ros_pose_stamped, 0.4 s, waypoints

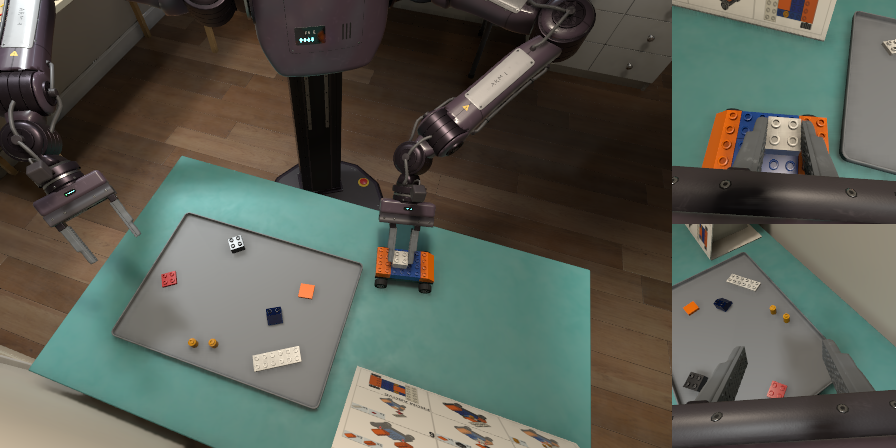R 491 -461 204, 67 38 -64, 49 -87 0, 72. L 562 76 76, 73 -24 -64, -32 -95 0, 31. Base. Camera 883 -130 807, -50 10 -86, 20 98 0
right_pose: {position: {x: 0.4913, y: -0.4615, z: 0.2039}, orientation: {x: -0.875, y: -0.228, z: -0.413, w: 0.108}}
right_gripper: {position: 0.0724}
left_pose: {position: {x: 0.5625, y: 0.0760, z: 0.0757}, orientation: {x: 0.893, y: -0.144, z: 0.420, w: 0.068}}
left_gripper: {position: 0.0305}
base: {forward: 0.0000, left: 0.0000, turn_left: 0.000}

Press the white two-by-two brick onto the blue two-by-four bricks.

right_pose: {position: {x: 0.4919, y: -0.4613, z: 0.2033}, orientation: {x: -0.876, y: -0.228, z: -0.412, w: 0.108}}
left_pose: {position: {x: 0.5599, y: 0.0780, z: 0.0616}, orientation: {x: 0.898, y: -0.145, z: 0.410, w: 0.065}}
left_gripper: {position: 0.0202}
base: {forward: 0.0001, left: 0.0000, turn_left: 0.000}
